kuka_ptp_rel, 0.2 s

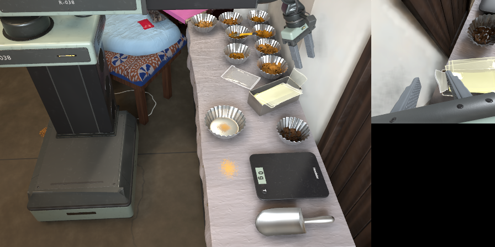R joints -89 318 -10 -67 -124, 113 936 181, 17 38 -91, 60 -77 -21, 56. Torso joints 613. Camera 1031 477 907, -66 3 -75, 5 100 0

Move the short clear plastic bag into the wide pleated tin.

SET_torso({t1 -20.2})
